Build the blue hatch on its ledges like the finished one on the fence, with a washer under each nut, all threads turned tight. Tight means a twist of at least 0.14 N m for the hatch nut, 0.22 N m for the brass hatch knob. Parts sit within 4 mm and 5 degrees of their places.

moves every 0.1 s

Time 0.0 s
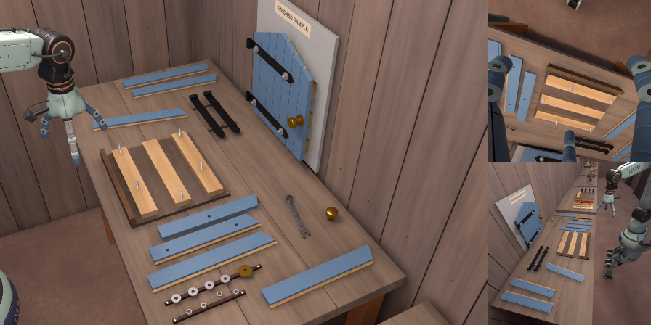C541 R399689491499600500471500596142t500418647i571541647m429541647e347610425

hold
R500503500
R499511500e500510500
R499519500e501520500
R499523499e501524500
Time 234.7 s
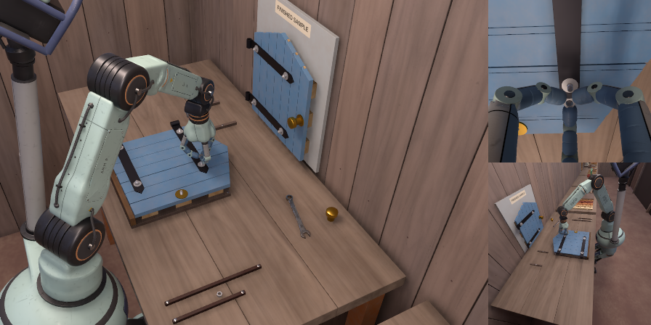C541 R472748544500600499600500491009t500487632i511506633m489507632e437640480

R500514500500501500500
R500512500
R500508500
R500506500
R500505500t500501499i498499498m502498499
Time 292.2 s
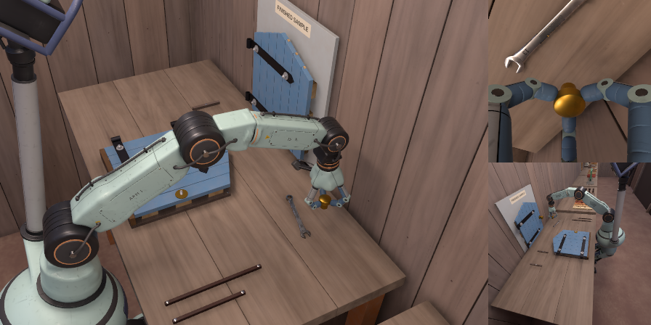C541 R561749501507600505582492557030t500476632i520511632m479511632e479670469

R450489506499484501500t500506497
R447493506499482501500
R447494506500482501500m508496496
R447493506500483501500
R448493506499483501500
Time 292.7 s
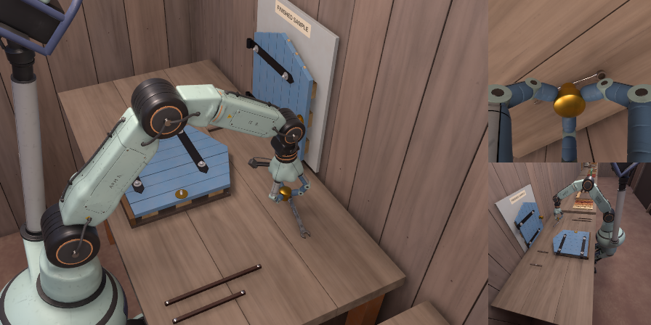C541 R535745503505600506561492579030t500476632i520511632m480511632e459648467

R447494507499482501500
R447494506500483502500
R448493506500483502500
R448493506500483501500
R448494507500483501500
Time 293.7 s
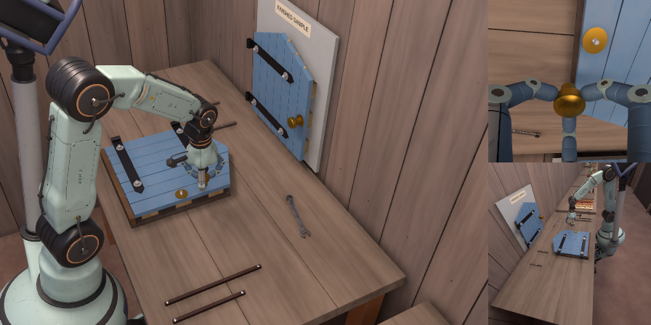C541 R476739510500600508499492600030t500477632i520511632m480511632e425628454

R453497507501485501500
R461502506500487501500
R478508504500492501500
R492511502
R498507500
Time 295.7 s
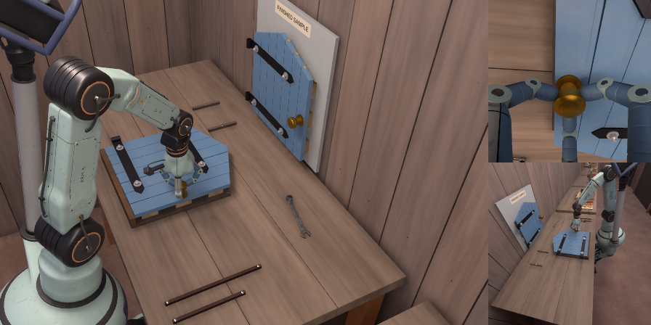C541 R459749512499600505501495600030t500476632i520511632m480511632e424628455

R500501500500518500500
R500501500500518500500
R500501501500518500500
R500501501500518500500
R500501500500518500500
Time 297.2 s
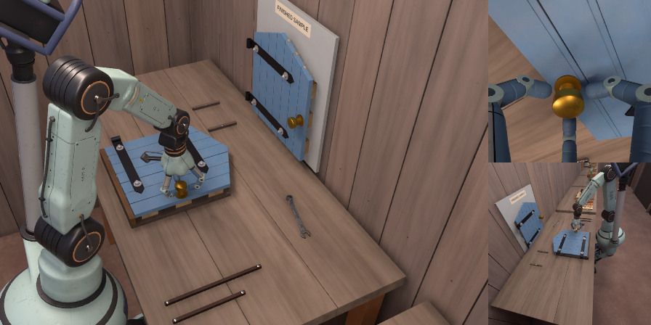C541 R459749512503600504558495581046t500468632i526515632m473515632e423628455

hold
Rt500501500
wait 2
R515499503498501502500
R526498506496501504500
R509499506496501503500
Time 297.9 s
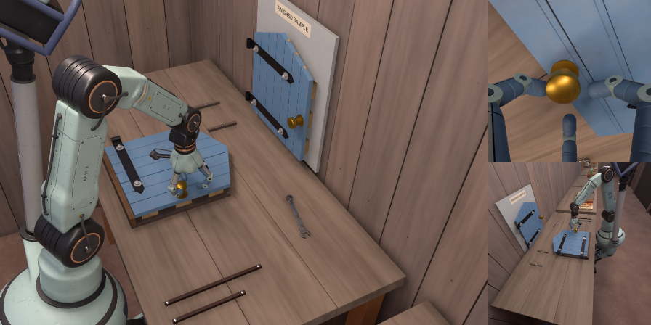C541 R465749513499600500559500581049t500465634i527515632m473516633e427630459

R487499506t500504499
R480499514
R485500522t500507498
R486501514
R484501498t500508498
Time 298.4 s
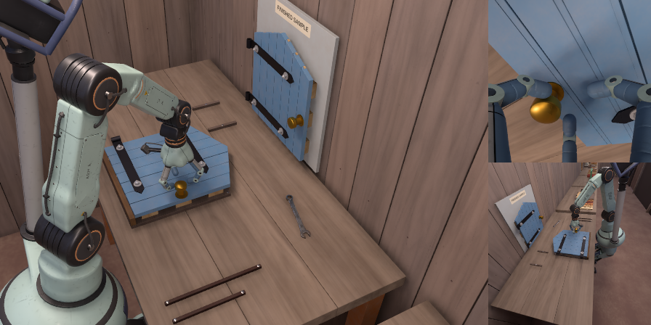C541 R456749518499600499559501581046t500470632i527515632m473516633e426630461

R492500484t500503499
R503499478t500499501
R499500476500500500500t500497501
R490500477m501495499
R496500480
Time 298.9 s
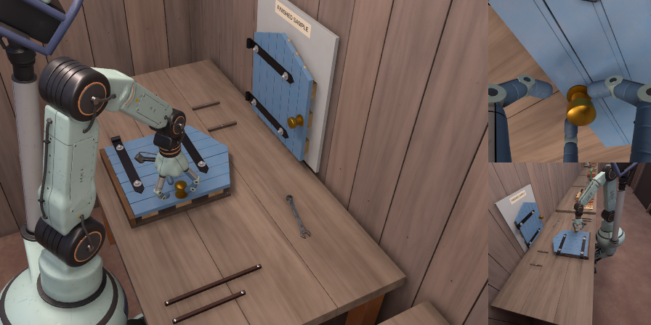C541 R454749507500600500559500581049t500469633i527515632m470519634e422628453

R509501486m505493498
R517501502m502497499
R517500515m500499500
R521500512i498502501
R525501503i495502500m499501500
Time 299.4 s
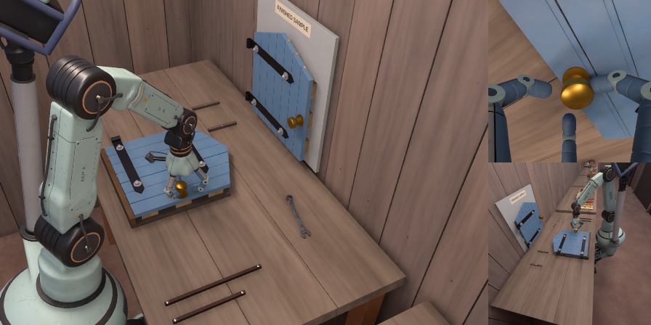C541 R463749509499600500559501581049t500469633i534515634m474515632e425629456

R519501507i493501500
R507501515i491501498
R490500514i496501499
R479500508i499500500
R479500515t500503499i501499500
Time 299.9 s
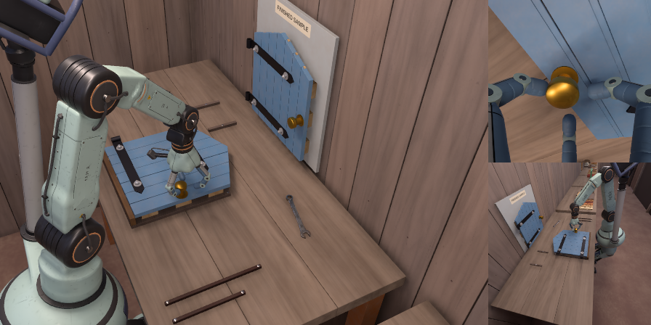C541 R461749514499600499558501581048t500465634i526516632m473515632e427630459

R485500522t500505498
R485500514t500506498
R484501498t500507497
R493500484t500502499
R504499478t500499500
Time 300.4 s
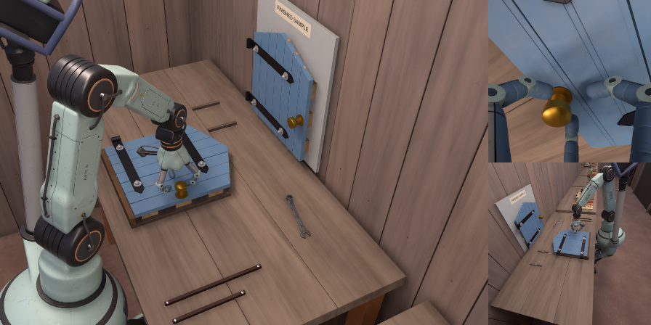C541 R455749515500600500559500581046t500471632i526515632m474520633e425629458

R499500476m499497500
R490501477t500499501m501495500
R497501480m503493499
R510500486m505493498
R516500502m502497499
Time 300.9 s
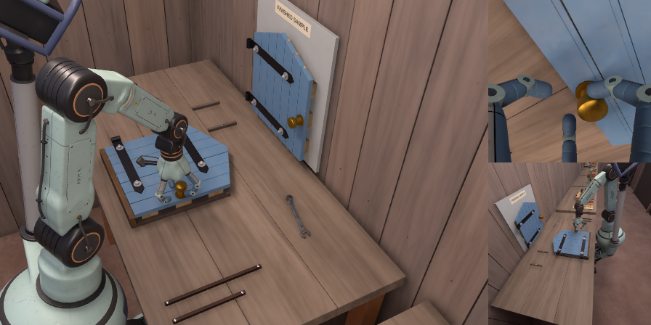C541 R457749505499600500559501581046t500469633i528514633m473514632e422627452

R516501515m501500500
R522500511i498503500m500501500
R526500503i496503500
R519501507i493501499
R506501516i491500498
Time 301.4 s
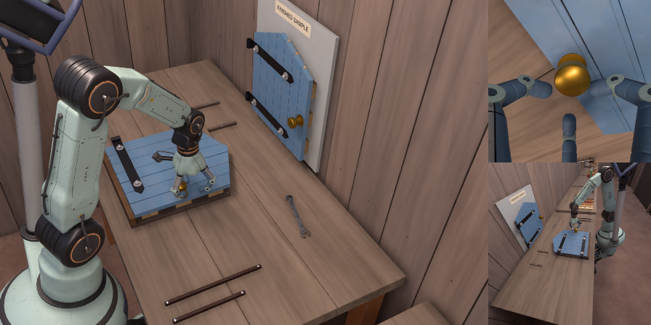C541 R466749510499600500559501581047t500469633i529516633m473515632e427630458

R490500514i496500499
R479500507i499500500
R479500515
R485501523t500504499
R486501514t500506498i501500500
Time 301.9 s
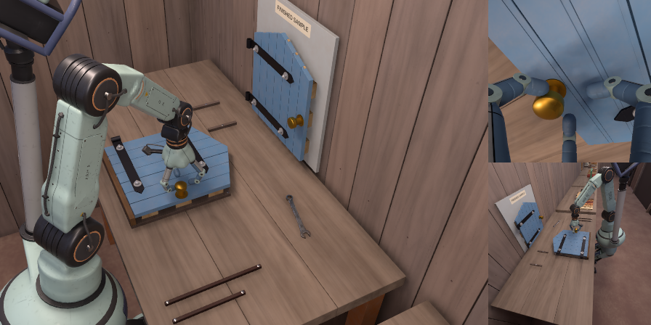C541 R458749519500600499559501581047t500466633i526515632m473515632e427630461

R485500497t500507498
R493499484t500502499
R503500478t500499500
R499501476m499497500
R490501476m500496500
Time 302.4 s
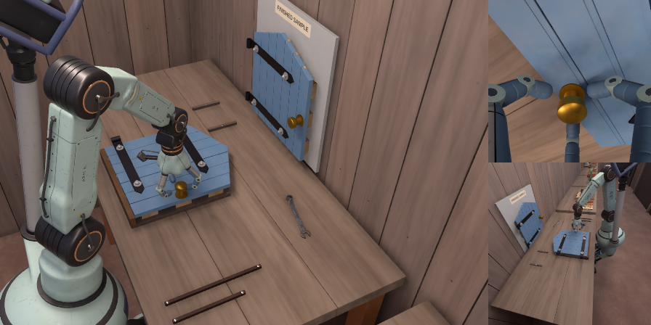C541 R456749511500600500558500581049t500470632i527515632m472522633e423628455

R496500479m502494499
R509500486m505492498
R517501502m502496499
R518501515m500499500
R522500512i498502500
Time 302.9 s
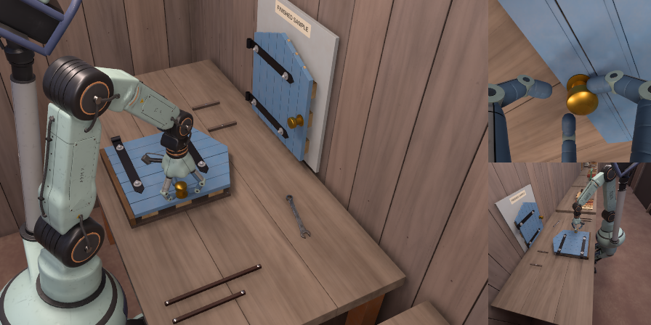C541 R460749509499600500558501581048t500469632i532513633m473514632e424628455

R525501503i494505500
R519501507i493501499
R506501516i491500498
R490500514i497499499
R479500507i499500500
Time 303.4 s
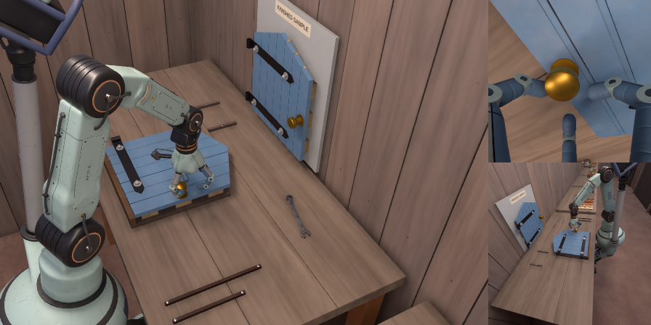C541 R464749513499600499558501581047t500465633i525516632m473515632e428630460

R479500515t500503500i501499501
R485500522t500505499
R486500513t500506499i501500500
R484501498t500507498
R493500485t500502499
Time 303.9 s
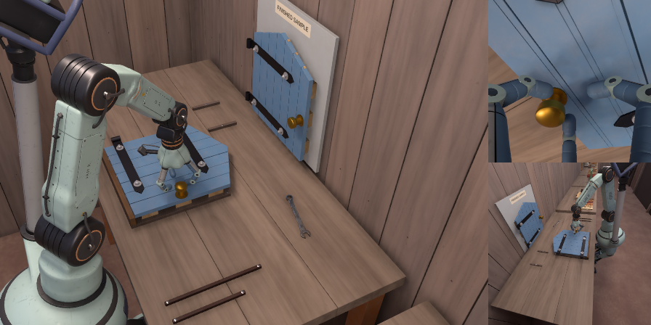C541 R455750517500600500559501581045t500471632i527516632m473516633e425629460

R504500478t500499500
R499500476m499497500
R490500476m500496499
R497501479m503493498
R510501486m505492498
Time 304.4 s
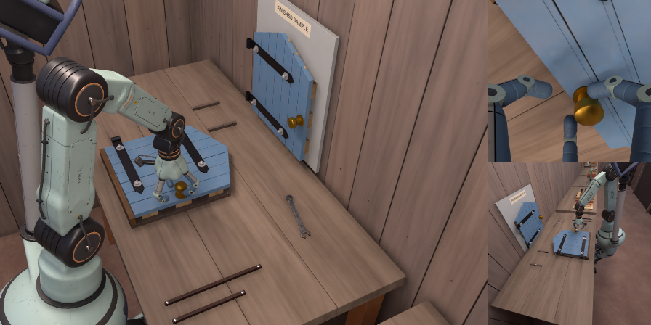C541 R455750505500600500559500581046t500469632i527516632m472516632e422627452

R516500503m502497499
R517500515m500500501
R522500511i498502500
R525501503
R518501507i493501499
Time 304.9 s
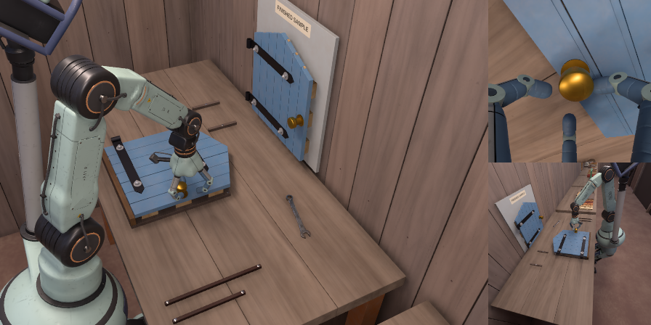C541 R465750509499600500559501581048t500469632i531516633m473515633e426629457

R506500515i491500499
R490500514i496500499
R479500507i499500500
R479500515i501499500
R487501521t500505499
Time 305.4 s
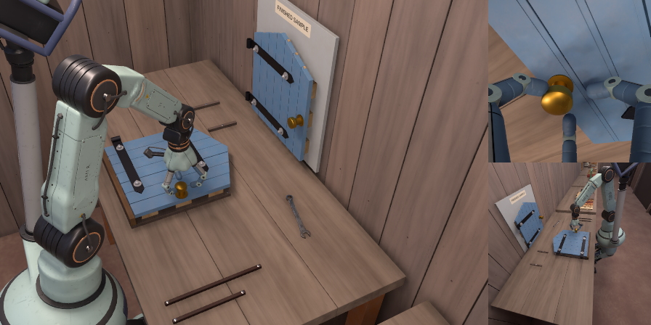C541 R459749516499600499559501581048t500465634i526515632m473515633e427630460

R497501503i501500500
R502501481t500507498
R503500480
R501500492
R500500499t500499500
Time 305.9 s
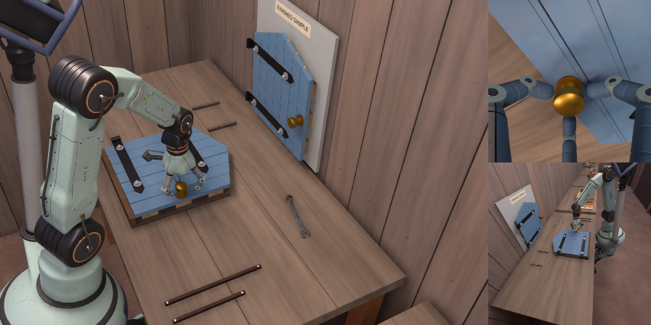C541 R459750512499600500559501581044t500471632i527515632m473515633e425629457

Rt500498501
hold
hold
R515500504
R525499507
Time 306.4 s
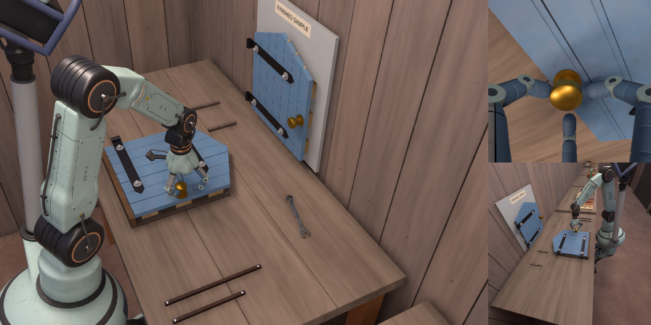C541 R463750512499600499559501581047t500467634i527515632m473515633e426629458

R509499506
R487500506
R481500514t500505498
R485500522t500506497
R485500514t500508497
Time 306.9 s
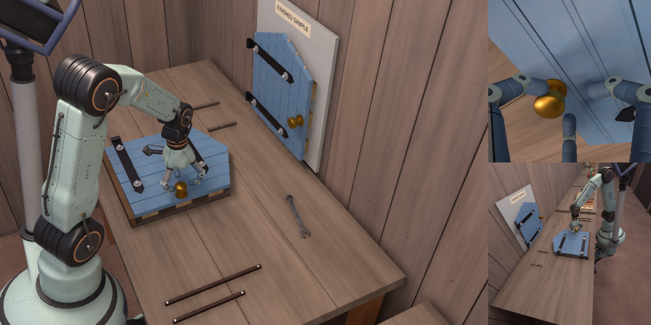C541 R458750518500600499559501581047t500467633i527515632m473515633e427630461

R484500499t500508497
R493500484t500502499
R503500478t500498501
R499500476m499497499
R490500477m500496499
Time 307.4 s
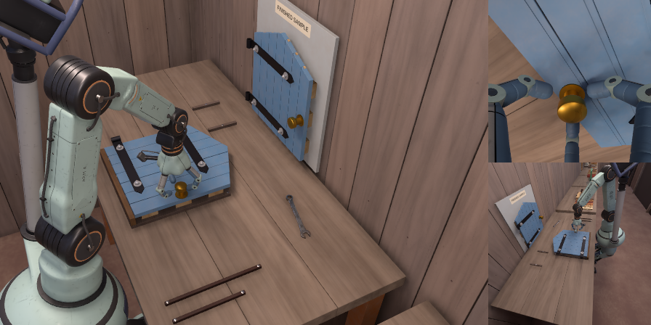C541 R455749510500600500559500581049t500470632i527515632m470521634e423628455

R496500480m503494498
R509501486m505493497
R517501502m502496499
R517500515m500499500
R522500511i498502500
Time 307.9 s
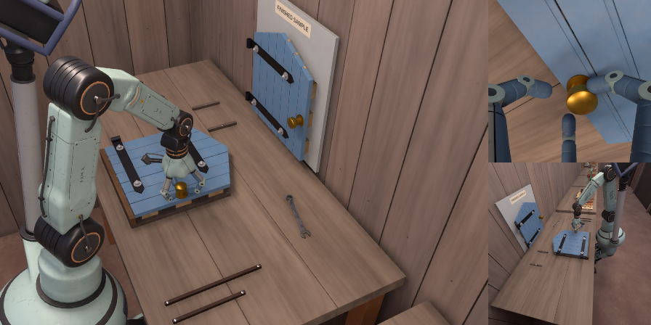C541 R460749509499600500558501581048t500469632i532513633m474514632e424628455

R526501503i495504500m500501501
R519500508i492501499
R506500516i491500498
R489500513i497500499
R479500507
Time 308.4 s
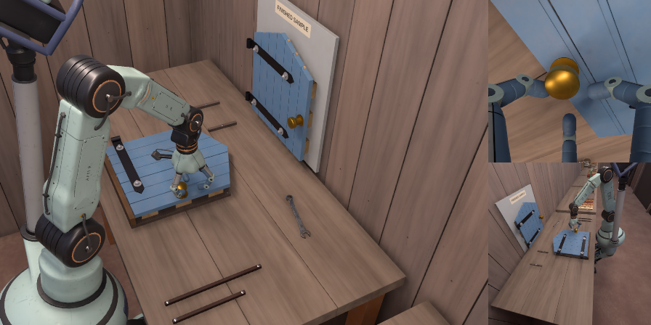C541 R465750513499600499558501581046t500468633i526516632m473515633e428630460

R478500515i501500500
R482500524
R484501515t500506498
R484501498t500506498
R493499483
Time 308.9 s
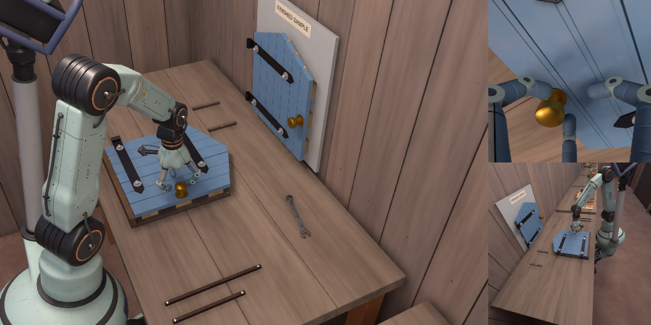C541 R455750517500600500559501581045t500470632i526516632m474516633e426630460

R504499478t500500501
R499500476t500499501m498497500
R491501479m498494499
R501501493m501491499
R515501509m505491497
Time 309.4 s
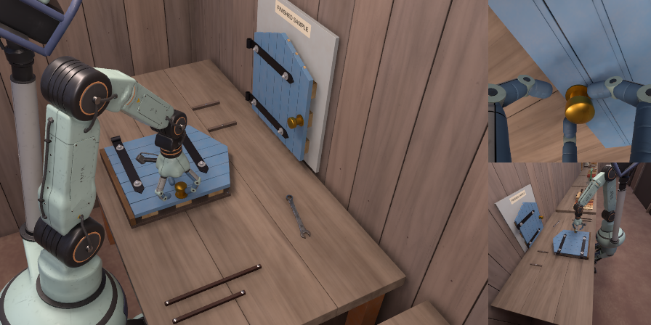C541 R456750509500600500559500581047t500469633i526516632m471516633e423628455

R515501511m504494498
R507500504m502499499
Rm500501500
Rm500502501
Rt500503500i496497501m504499501
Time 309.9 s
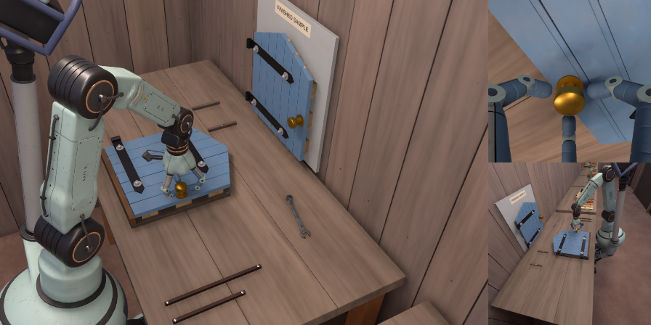C541 R459750512499600500559501581045t500469633i526516632m473515632e425629457

Ri496497500
Rt500504500i496497500m505498500
Rt500506500i495497500m505498500
Rm505498500
Rt500504500i496497500m504497500
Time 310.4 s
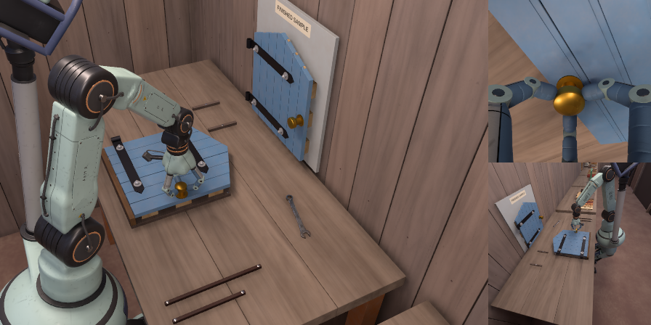C541 R459750512499600500559501581032t500475633i521512633m480512633e425629457

Rt500499499i499499499m501499499
Rt500507495i488493492m511493492
Rt500516489i479488483m521488483
Rt500521486i473484476m527485476
R500499500500502500500
R500499500500513500500i475485478m525485478
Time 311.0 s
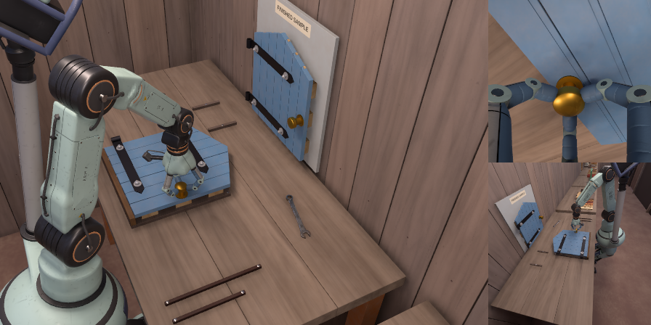C541 R459750512499600500559501581028t500477631i519511631m482511631e425629458

R499499500500525500500
R499499500500530500500
R499499500500531500500
R499499501500531500500
R499499501500532500500
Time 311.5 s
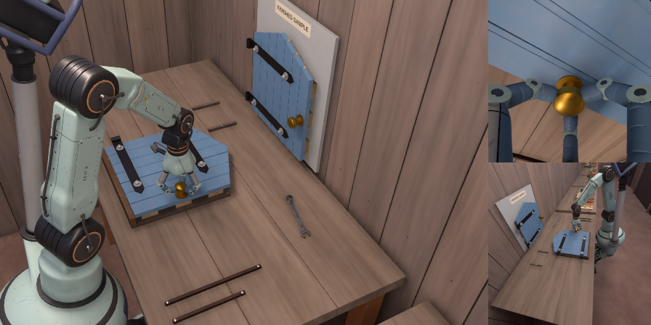C541 R459750511499600499592501539028t500477631i519510631m483512631e425629458

R499499501500532499500
R499499501500529499500
R499499502500518500500t500519488i473487478m522482479
R500499502500507500500
hold
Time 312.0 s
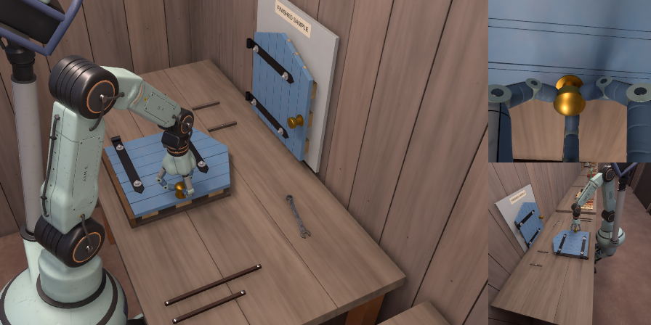C541 R459750511499600499600501500028t500477631i521509631m484513631e425629458

hold
R500499502500510500500i471489478m521481479
R499499502500518500500
R500499502500521499500
R500499502500519499500
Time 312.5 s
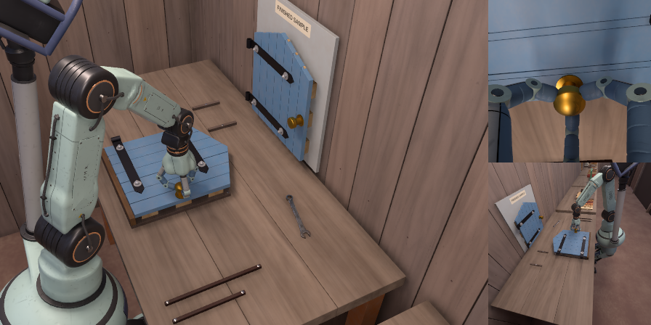C541 R459750511499600499598500481028t500477631i521509631m485513631e425629457

R500499503500513500500m520480479
hold
hold
Rt500515491i476492484m518485484
Rt500505497i490497496m506493496
Rt500499500i500500501m499500500
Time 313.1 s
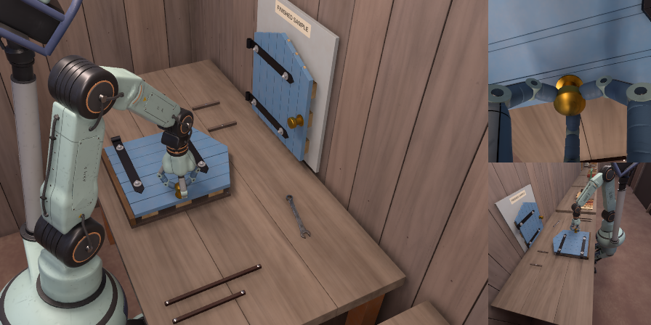C541 R459750511499600499596501471028t500477631i522508632m485514631e425629457

Rt500497500i502501500m497501500
Rt500495500i504502500m497501499
Rt500491501i508506500m491502499
Rt500493501i506506501m489502500
Rt500496501i503505501m490501501
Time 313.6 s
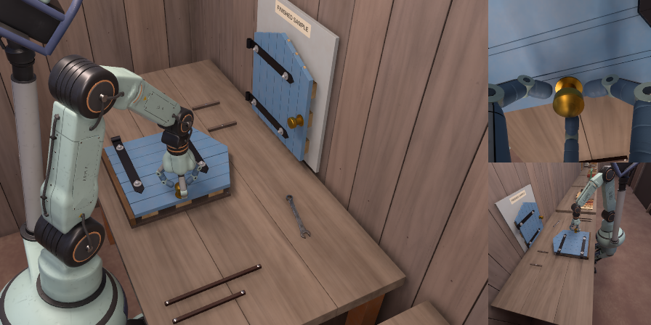C541 R459750512499600499595500470045t500468632i527513632m476517632e425629458

R500499500i500503500m496500501
R500494499t500501500
R500486499500499500500m501499500
R499474498
R498462497500499500500t500499502i506503507m495502507
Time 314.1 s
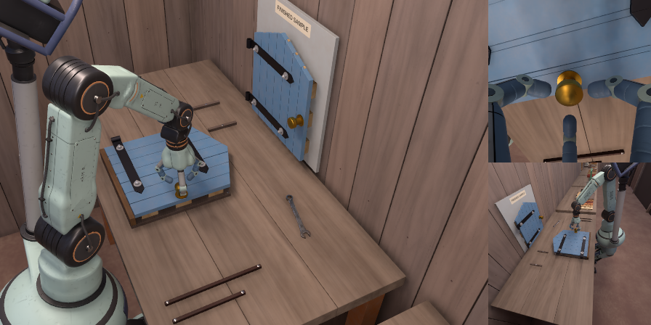C541 R459743511499600499596500470048t500468633i527516632m472517632e422628454

R495455492t500494510i510506513m491505513
R491453487t500490512
R489456485
R489462486
R492474490
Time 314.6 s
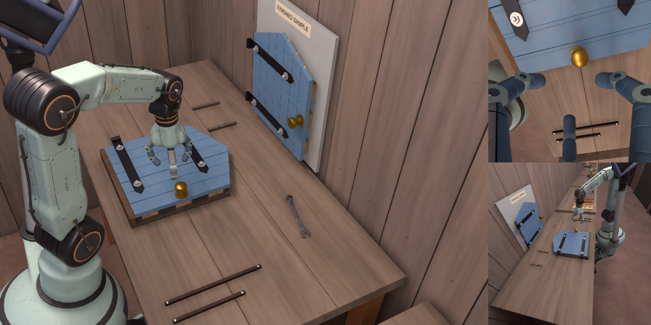C541 R455721506500600500596500471069t500459645i538522645m462522645e411625437

R495484494
R498493498t500499500
R499498500
R500500500
hold
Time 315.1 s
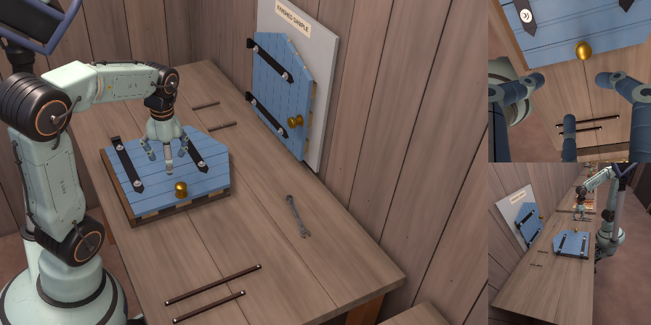C541 R453715503499600499596500471070t500457645i538522645m463521645e409625434

hold
hold
hold
hold
hold
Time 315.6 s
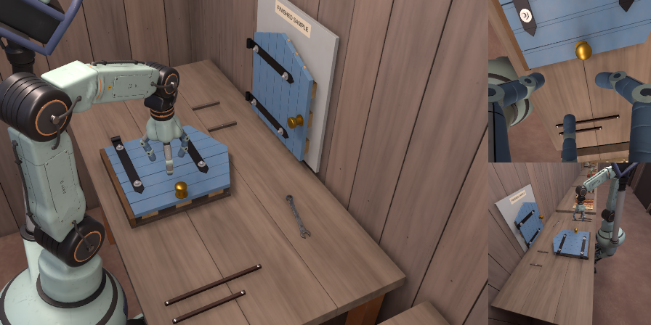C541 R453715503499600499596500471070t500457645i538522645m463521645e409625434

done
